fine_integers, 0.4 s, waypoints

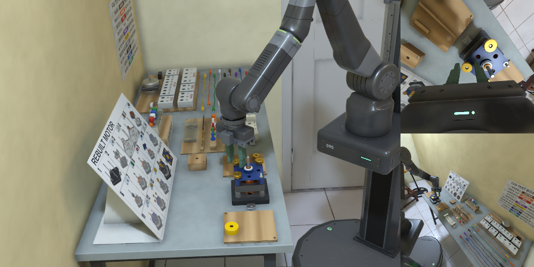R 513 -182 99, 0 0 -100, -3 100 0, 34. Base. Camera 1356 616 826, -58 -66 -47, -71 70 -9
51257,-18185,9869,474,-31403,26,3382,0,0,0

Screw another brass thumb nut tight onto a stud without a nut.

51298,-18214,9912,13394,-28404,16,3874,66,19,2
